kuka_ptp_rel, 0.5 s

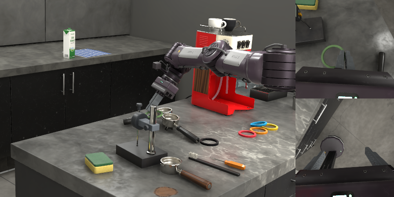R joints -12 146 23 102 -76 53 128, 443 -319 361, 0 0 -100, 0 -100 0, 110. L joints 81 23 -36 4 -49 -85 144, 627 528 118, -23 54 -81, 93 38 -1, 4. Torso joints 829. Camera -1127 621 637, 96 -4 -26, -3 -100 5

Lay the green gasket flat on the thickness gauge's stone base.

R: PTP_REL {A1 -0.07, A2 -0.07, A3 0.01, A4 0.05, A5 0.08, A6 -0.11, A7 0.08}
L: PTP_REL {A1 -8.78, A2 6.07, A3 11.31, A4 8.58, A5 21.35, A6 -12.21, A7 -8.45}
L: GRIP(0.0)
